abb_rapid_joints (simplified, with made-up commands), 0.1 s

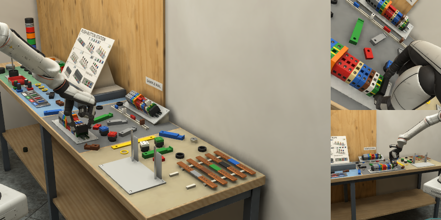R joints -13 7 121 -54 34 62, 610 63 837, -1 0 -100, 92 -38 -1, 24, tips 20 35 176, 21 98 178, 9 64 89, -15 61 79, -31 60 72. Torso joints 379. Base. Camera -608 -1182 1532, 77 53 -34, 56 -83 0
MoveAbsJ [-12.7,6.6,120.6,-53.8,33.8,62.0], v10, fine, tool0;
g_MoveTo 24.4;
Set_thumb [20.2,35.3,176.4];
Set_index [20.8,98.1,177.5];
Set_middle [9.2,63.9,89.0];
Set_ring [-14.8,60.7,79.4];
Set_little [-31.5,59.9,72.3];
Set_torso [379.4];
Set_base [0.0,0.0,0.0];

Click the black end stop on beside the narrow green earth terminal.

MoveAbsJ [-12.4,6.5,120.7,-53.7,33.6,61.7], v20, fine, tool0;
g_MoveTo 9.2;
Set_thumb [22.4,62.3,169.3];
Set_index [24.9,71.7,169.8];
Set_middle [9.3,63.9,88.9];
Set_ring [-15.1,61.2,78.9];
Set_little [-30.8,59.9,72.4];
Set_base [0.1,0.2,0.0];
